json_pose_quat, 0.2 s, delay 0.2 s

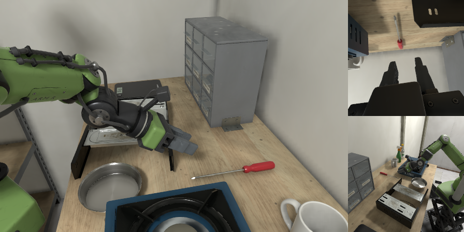R 341 458 980, 53 61 -59, -77 63 -5, 34. Camera 563 84 1335, -48 69 -54, 83 56 -2
{"arm": {"position": [0.341, 0.458, 0.980], "rotation": [0.419, -0.394, 0.800, 0.172], "gripper": 0.034}}

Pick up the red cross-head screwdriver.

{"arm": {"position": [0.367, 0.464, 0.937], "rotation": [0.450, -0.327, 0.811, 0.182]}}
